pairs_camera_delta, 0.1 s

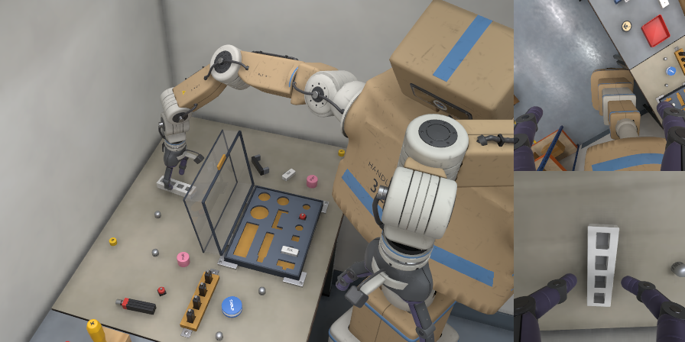R -244 22 1704, -10 66 74, -41 65 -63, 50, tips 0 -34 146, 0 33 147. L 173 201 775, 0 71 71, -66 -53 53, 126, tips 0 75 146, 0 -74 147. Base. Camera 1275, -1 -70 -71

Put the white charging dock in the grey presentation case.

R: position x=+0 y=+4 z=+3 thumb thumb_x=+0 thumb_y=-1 thumb_z=+0 index index_x=+0 index_y=+0 index_z=+0 | L: position x=+0 y=+0 z=+0 | base forward=+0 left=+0 turn_left=+0.0
